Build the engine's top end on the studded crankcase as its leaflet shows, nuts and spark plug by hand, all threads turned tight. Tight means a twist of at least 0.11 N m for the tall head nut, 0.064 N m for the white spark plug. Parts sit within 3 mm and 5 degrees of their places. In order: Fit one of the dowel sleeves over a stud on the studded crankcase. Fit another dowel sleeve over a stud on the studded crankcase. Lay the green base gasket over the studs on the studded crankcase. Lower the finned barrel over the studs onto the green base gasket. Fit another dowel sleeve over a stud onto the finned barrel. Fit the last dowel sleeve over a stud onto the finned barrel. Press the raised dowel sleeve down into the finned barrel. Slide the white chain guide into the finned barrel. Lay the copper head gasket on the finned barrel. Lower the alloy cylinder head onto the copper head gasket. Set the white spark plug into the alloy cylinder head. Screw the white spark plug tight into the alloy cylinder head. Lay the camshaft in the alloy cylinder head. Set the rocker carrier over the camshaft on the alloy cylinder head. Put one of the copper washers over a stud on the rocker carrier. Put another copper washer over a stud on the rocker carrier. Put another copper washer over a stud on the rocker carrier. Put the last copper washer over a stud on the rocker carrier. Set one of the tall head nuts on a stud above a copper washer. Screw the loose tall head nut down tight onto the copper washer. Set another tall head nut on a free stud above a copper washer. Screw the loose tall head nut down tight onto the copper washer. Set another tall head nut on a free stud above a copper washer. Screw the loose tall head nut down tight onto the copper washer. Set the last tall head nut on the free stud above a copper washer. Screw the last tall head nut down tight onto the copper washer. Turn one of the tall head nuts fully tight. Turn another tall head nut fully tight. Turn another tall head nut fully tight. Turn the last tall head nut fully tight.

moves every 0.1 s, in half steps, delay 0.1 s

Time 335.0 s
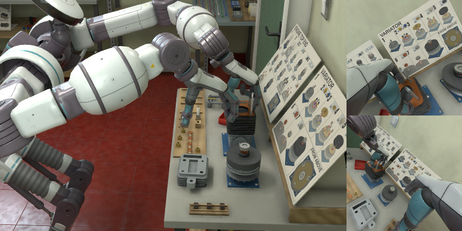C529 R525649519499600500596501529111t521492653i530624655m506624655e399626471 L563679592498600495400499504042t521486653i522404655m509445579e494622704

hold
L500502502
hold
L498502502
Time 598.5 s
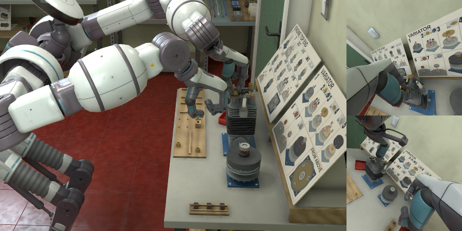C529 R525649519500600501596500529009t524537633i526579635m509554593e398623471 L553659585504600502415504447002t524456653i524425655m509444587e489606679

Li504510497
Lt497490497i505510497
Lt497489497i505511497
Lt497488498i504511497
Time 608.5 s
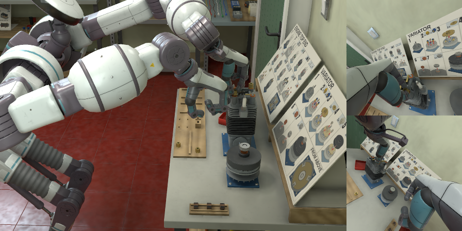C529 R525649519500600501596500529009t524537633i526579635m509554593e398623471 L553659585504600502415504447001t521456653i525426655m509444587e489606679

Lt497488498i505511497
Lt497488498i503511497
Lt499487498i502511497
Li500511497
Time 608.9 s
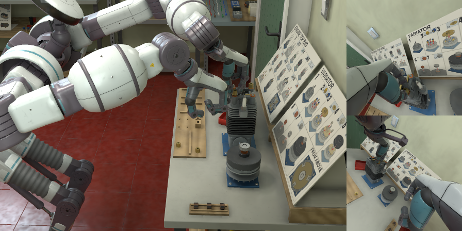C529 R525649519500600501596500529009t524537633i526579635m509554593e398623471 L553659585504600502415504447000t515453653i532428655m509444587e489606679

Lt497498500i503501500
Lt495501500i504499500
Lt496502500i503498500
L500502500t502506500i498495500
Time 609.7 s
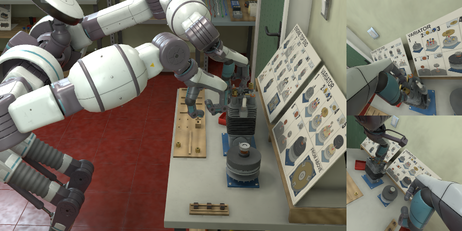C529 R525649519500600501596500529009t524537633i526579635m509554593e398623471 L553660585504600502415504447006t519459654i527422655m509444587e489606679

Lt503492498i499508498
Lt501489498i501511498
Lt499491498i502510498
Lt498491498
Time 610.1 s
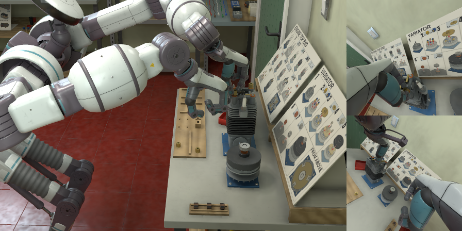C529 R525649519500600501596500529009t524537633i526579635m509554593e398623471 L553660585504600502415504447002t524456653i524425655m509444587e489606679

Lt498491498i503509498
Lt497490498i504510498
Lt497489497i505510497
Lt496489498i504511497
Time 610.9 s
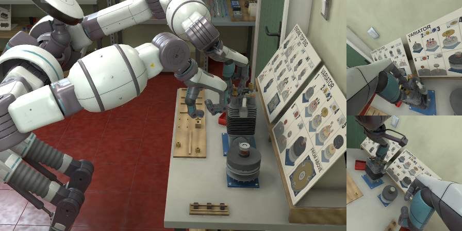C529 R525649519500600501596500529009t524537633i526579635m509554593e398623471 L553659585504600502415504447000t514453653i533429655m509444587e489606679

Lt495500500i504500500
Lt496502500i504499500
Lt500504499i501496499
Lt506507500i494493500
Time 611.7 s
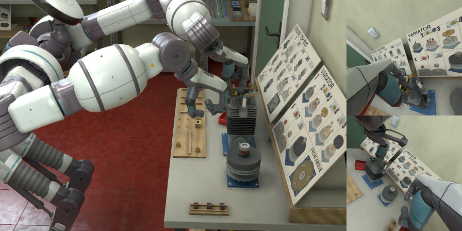C529 R525649519500600501596500529009t524537633i526579635m509554593e398623471 L553660585504600502415504447007t519459653i527422655m509444587e489606679

Lt502490498i501511498
Lt499490498i501511498
Li501510498
Lt498491498i502509498
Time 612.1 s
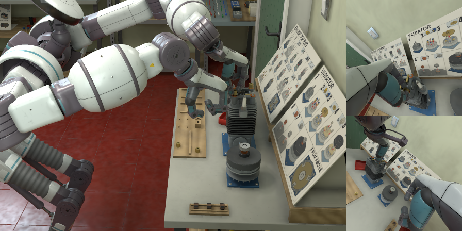C529 R525649519500600501596500529009t524537633i526579635m509554593e398623471 L553660585504600502415504447002t523456653i524425655m509444587e489606679

Lt498490498i504509498
Lt497490498i505510497
Lt497489498i505511497
Lt497488498i504511497
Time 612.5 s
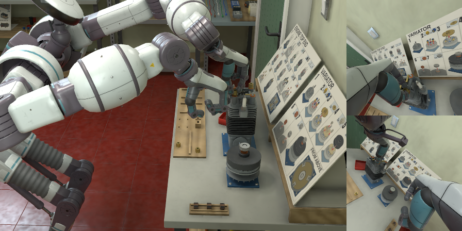C529 R525649519500600501596500529009t524537633i526579635m509554593e398623471 L553659585504600502415504447000t519455653i528426655m509444587e489606679

Lt498488498i503512497
Lt499488498
Lt496496500i502503500
Lt496499500i503501500
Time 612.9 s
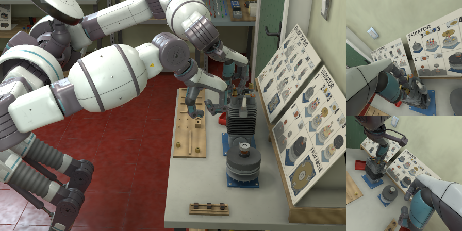C529 R525649519500600501596500529009t524537633i526579635m509554593e398623471 L553659585504600502415504447000t513452653i534429655m509444587e489606679

Lt495501499i504499499
Lt498503499i502498499
Lt503506500i497494500
Lt511508500i491492500
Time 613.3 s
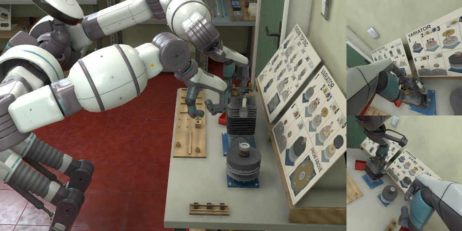C529 R525649519499600501596500529009t524537633i526579635m509554593e398623471 L553660585504600502415504447000t508452653i538429654m509444587e489606679

Lt514507500i487494500
Lt511503500i490498500
Lt506497499i495504499
Lt503491499i500509499
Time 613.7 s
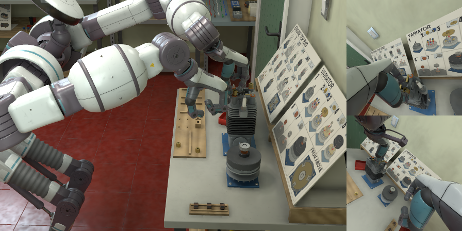C529 R525649519500600501596500529009t524537633i526579635m509554593e398623471 L553660585504600502415504447007t522460653i525421655m509444587e489606679

Lt501489498i501511498
Lt499491498i502510498
Lt498491498
Lt497491497i503510497
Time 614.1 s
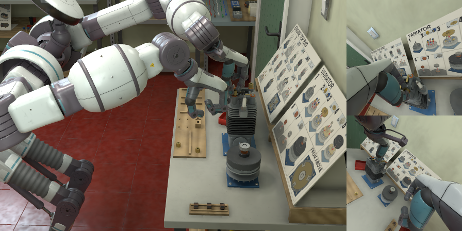C529 R525649519500600501596500529009t524537633i526579635m509554593e398623471 L553660585504600502415504447002t523456653i524425655m509444587e489606679

Lt497490497i504510497
Lt497489497i505510497
Lt497488498i505511497
Lt498488498i504511497
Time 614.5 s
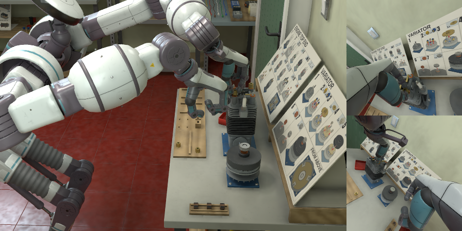C529 R525649519500600501596500529009t524537633i526579635m509554593e398623471 L553660585504600502415504447000t519455653i528426655m509444587e489606679

Lt499488498i502511497
Lt500488498i500511498
Lt496498500i502502500
Lt495500500i504499500
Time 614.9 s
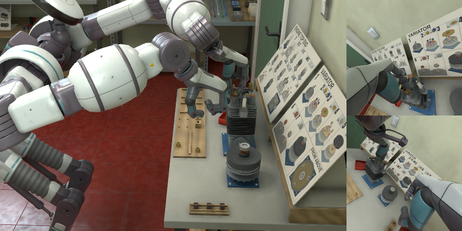C529 R525649519500600501596500529009t524537633i526579635m509554593e398623471 L553659585504600502415504447000t512451653i535430655m509444587e489606679

Lt496502500
Lt501505500i500495500
Lt508508500i493493500
Lt513508500i488493500
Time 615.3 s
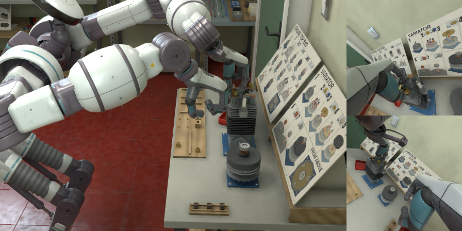C529 R525649519499600501596500529009t524537633i526579635m509554593e398623471 L553660585504600502415504447000t508453653i538428655m509444587e489606679

Lt513505500i488495500
Lt508499499i493501499
Lt504493499i498507499
Lt501489498i501511498
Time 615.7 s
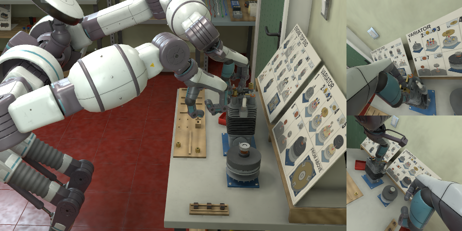C529 R525649519500600501596500529009t524537633i526579635m509554593e398623471 L553660585504600502415504447007t523460653i524422655m509444587e489606679

Lt499490498i502511498
Lt498491498
Lt497491498
Li503510497
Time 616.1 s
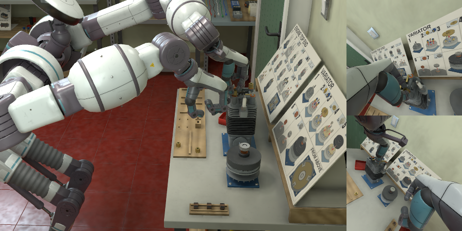C529 R525649519500600501596500529009t524537633i526579635m509554593e398623471 L553660585504600502415504447001t523456653i525425655m509444587e489606679

Lt497490497i505510497
Lt497489497i505511497
Lt497488498i504511498
Lt498488498i503511497
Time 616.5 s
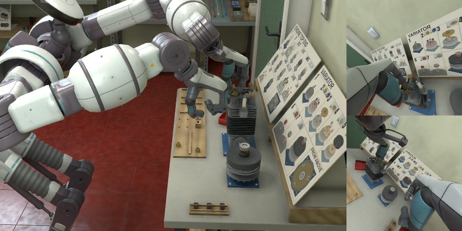C529 R525649519500600501596500529009t524537633i526579635m509554593e398623471 L553660585504600502415504447000t517455653i531427655m509444587e489606679

Lt499488498i501511497
Lt496496500i502503500
Lt495499500i503500500
Lt495501500i504499500
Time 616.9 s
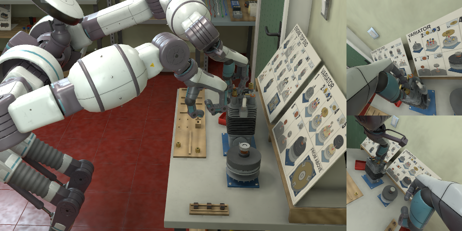C529 R525649519500600501596500529009t524537633i526579635m509554593e398623471 L553660585504600502415504447000t512451653i535430655m509444587e489606679

Lt499503499i502497499
Lt505507500i496494500
Lt512508500i489492500
Lt514507500i487494500
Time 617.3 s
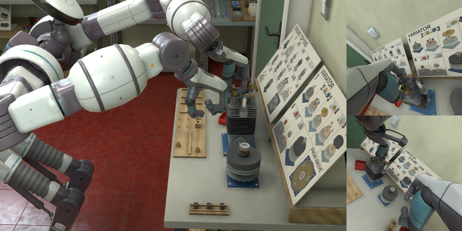C529 R525649519500600501596500529009t524537633i526579635m509554593e398623471 L553660585504600502415504447000t511456653i535425655m509444587e489606679

Lt510502499i491499499
Lt505496499i496505499
Lt502490498i500510498
Lt501489498i501511498
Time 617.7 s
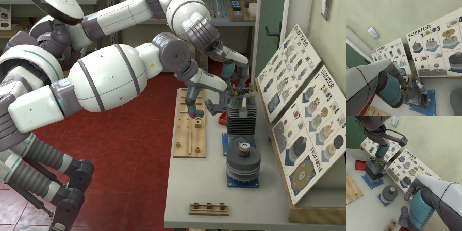C529 R525649519500600501596500529009t524537633i526579635m509554593e398623471 L553660585504600502415504447004t523458652i524424654m509444587e489606679

Lt499491498
Lt498491498i502509498
Lt497491498i503510498
L500502500t497490498i505510498
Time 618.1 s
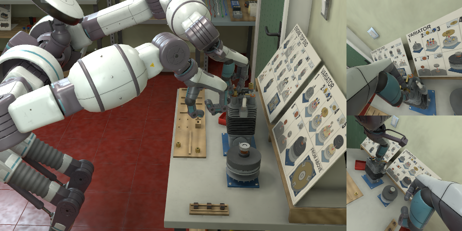C529 R525649519500600501596500529009t524537633i526579635m509554593e398623471 L553660585504600502415504447002t523456653i524425655m509444587e489606679

Lt496489498i505511497
Lt497488498i505511497
Lt497488498i503511497
Lt499488498i502511497
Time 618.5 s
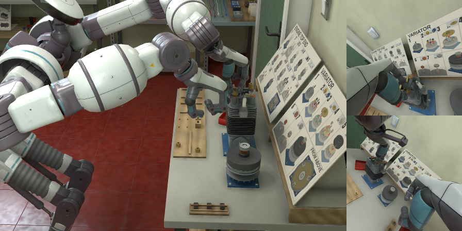C529 R525649519500600501596500529009t524537633i526579635m509554593e398623471 L553659585504600502415504447000t516454653i532428655m509444587e489606679

Li500511497
Lt497498500i503501500
Lt495501500i504499500
Lt496502500i503497500
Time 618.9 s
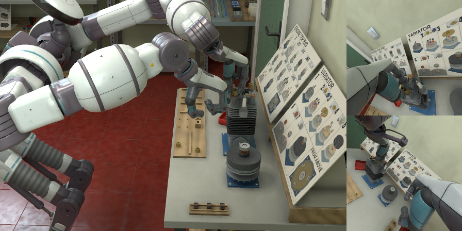C529 R525649519500600501596500529009t524537633i526579635m509554593e398623471 L553660585504600502415504447000t511451653i535430655m509444587e489606679

Lt502506500i498495500
Lt509508500i492493500
Lt514507500i487493500
Lt512504499i489497499
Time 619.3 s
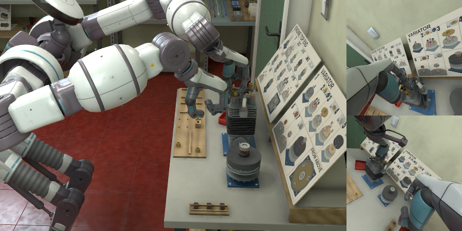C529 R525649519500600501596500529009t524537633i526579635m509554593e398623471 L553660585504600502415504447003t514457653i532424655m509444587e489606679

Lt507498499i494502499
Lt503492499i499508499
Lt501489498i501511498
Lt499491498i502510498
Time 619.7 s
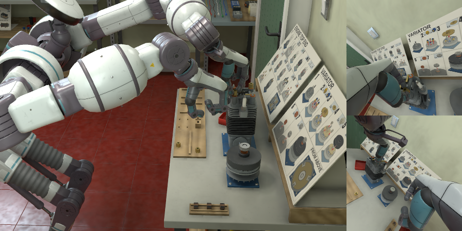C529 R525649519500600501596500529009t524537633i526579635m509554593e398623471 L553660585504600502415504447003t523457653i524424654m509444587e489606679

Lt498491498
Li503510498
Lt497490498i504510498
Lt497489497i505510497
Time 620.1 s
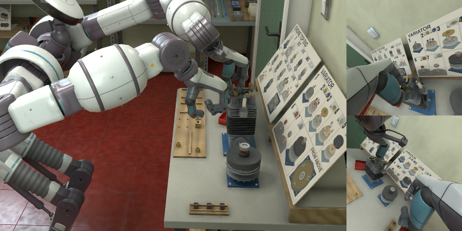C529 R525649519500600501596500529009t524537633i526579635m509554593e398623471 L553660585504600502415504447001t522456653i525426655m509444587e489606679

Lt496488497i504511497
Lt497488498i503511497
Lt498488498i502511497
Lt500488498i501511497
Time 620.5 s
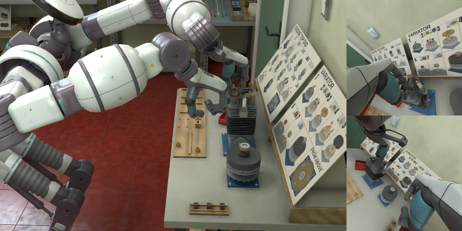C529 R525649519500600501596500529009t524537633i526579635m509554593e398623471 L553660585504600502415504447000t515454653i531428655m509444587e489606679

Lt497497500i503503500
Lt495500500i504500500
Lt496501500i504498500
Lt500504499i500496499
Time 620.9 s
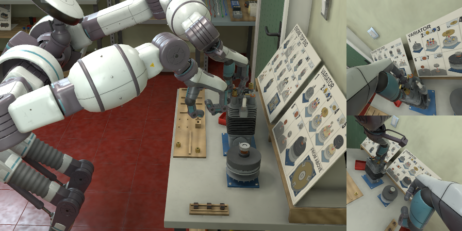C529 R525649519500600501596500529009t524537633i526579635m509554593e398623471 L553660585504600502415504447000t509451653i537430655m509444587e489606679

Lt506507500i494493500
Lt513508500i489493500
Lt514506500i488495500
Lt509501499i492500499
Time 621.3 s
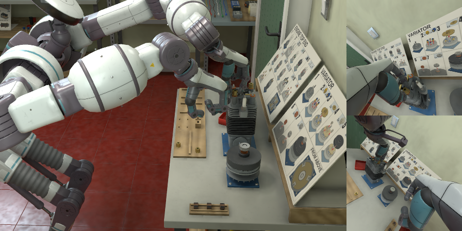C529 R525649519500600501596500529009t524537633i526579635m509554593e398623471 L553660585504600502415504447004t515457653i531423655m509444587e489606679

Lt504495499i497506499
Lt501490498i500510498
Lt499490498i502511498
hold
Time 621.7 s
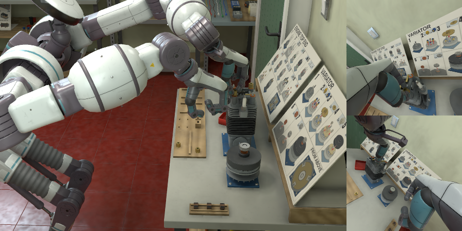C529 R525649519500600501596500529009t524537633i526579635m509554593e398623471 L553660585504600502415504447002t524457653i524425654m509444587e489606679

Lt498491498
Lt497490498i503509498
Lt497490498i504510498
Lt497489498i505511498
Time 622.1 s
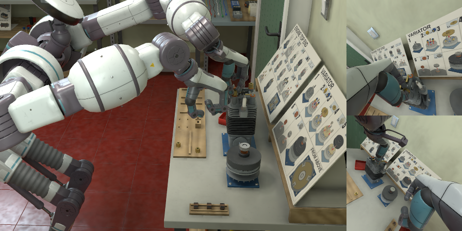C529 R525649519500600501596500529009t524537633i526579635m509554593e398623471 L553660585504600502415504447001t520456653i526426655m509444587e489606679

Lt497488498i504511497
Li503512497
Lt499487498i502511497
Lt496496499i503504499
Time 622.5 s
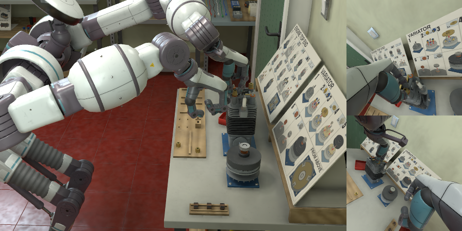C529 R525649519500600501596500529009t524537633i526579635m509554593e398623471 L553660585504600502415504447000t514453653i533429655m509444587e489606679

Lt496498499i504501499
Lt495501499i504499499
Lt498503500i502497500
Lt503506500i496494500
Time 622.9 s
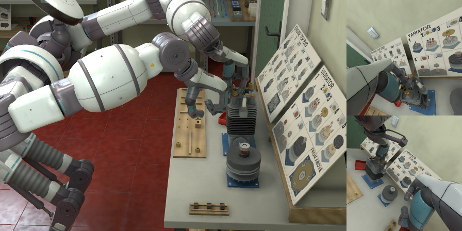C529 R525649519499600501596500529009t524537633i526579635m509554593e398623471 L553660585504600502415504447000t509451653i537430654m509444587e489606679

L500500500t510508500i490493500
Lt514507500i487494500
Lt511503500i490498500
Lt507497499i496503499
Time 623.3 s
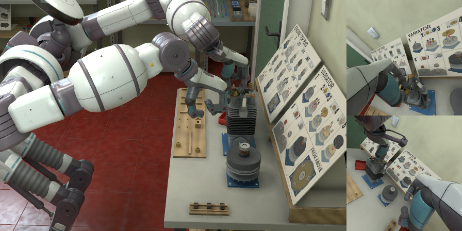C529 R525649519500600501596500529009t524537633i526579635m509554593e398623471 L553660585504600502415504447006t518459653i528422655m509444587e489606679

Lt503491499i500509499
Lt501489498i501511498
Lt498491498i501510498
Lt498491498i502510498
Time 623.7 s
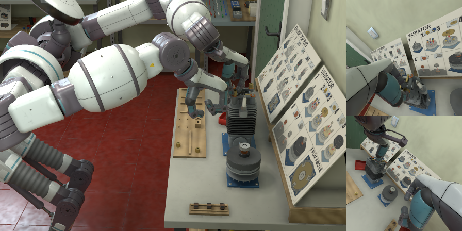C529 R525649519500600501596500529009t524537633i526579635m509554593e398623471 L553660585504600502415504447002t524456653i524425655m509444587e489606679

Lt497491498i503510498
Lt497490497i504510497
Lt497489498i505510497
Lt497488498i505511497
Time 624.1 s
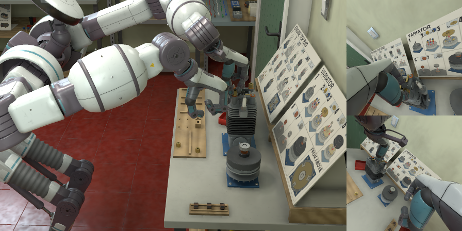C529 R525649519500600501596500529009t524537633i526579635m509554593e398623471 L553660585504600502415504447001t521456653i526426655m509444587e489606679

Lt497487498i504511497
Li502511497
Lt500488498i500511497
Lt496498500i502502500
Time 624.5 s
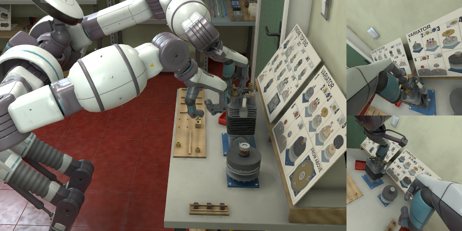C529 R525649519500600501596500529009t524537633i526579635m509554593e398623471 L553660585504600502415504447000t514452653i533429655m509444587e489606679

Lt495500500i504499500
Lt496502499
Lt501505499i500495499
Lt508508500i493493500
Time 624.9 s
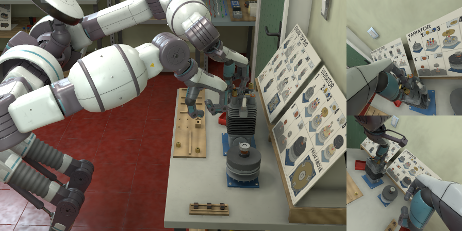C529 R525649519500600501596500529009t524537633i526579635m509554593e398623471 L553660585504600502415504447000t508452653i537429655m509444587e489606679

Lt513508500i488493500
Lt513505500i488495500
Lt508499499i493501499
Lt504493499i498507499
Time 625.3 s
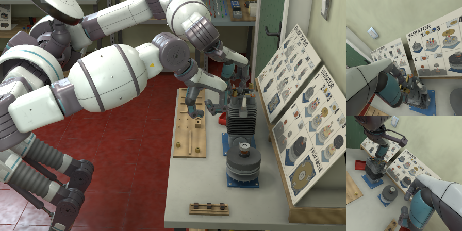C529 R525649519500600501596500529009t524537633i526579635m509554593e398623471 L553660585504600502415504447007t520460653i526422655m509444587e489606679

Lt501489498i501511498
Lt499490498i502511498
hold
Lt498491498i503509498
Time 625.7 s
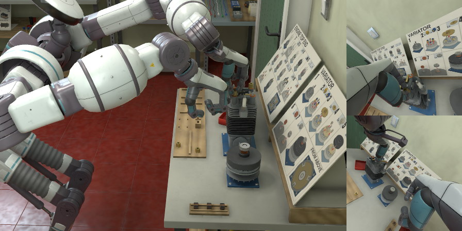C529 R525649519500600501596500529009t524537633i526579635m509554593e398623471 L553660585504600502415504447002t523456653i524425654m509444587e489606679

Lt497490498i503510498
Lt496489498i504510498
Li504511497
Lt497488498i504511497
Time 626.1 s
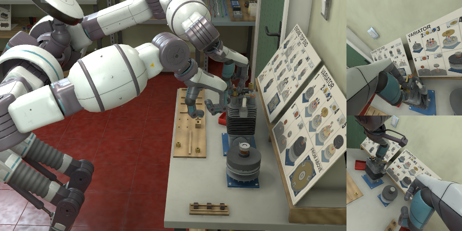C529 R525649519500600501596500529009t524537633i526579635m509554593e398623471 L553660585504600502415504447000t519456653i527426655m509444587e489606679

Lt498488498i503512497
Lt499488498
Lt497496499i503503499
Lt496499499i504500499
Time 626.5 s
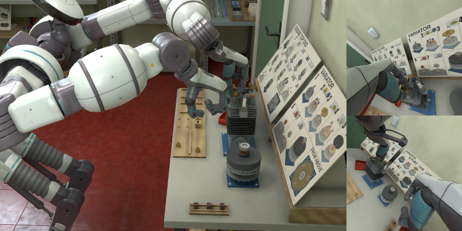C529 R525649519500600501596500529009t524537633i526579635m509554593e398623471 L553660585504600502415504447000t513452653i533430655m509444587e489606679

Lt496501500i505499500
Lt498503500i501497500
Lt504507500i495494500
L500500500t511508500i489493500
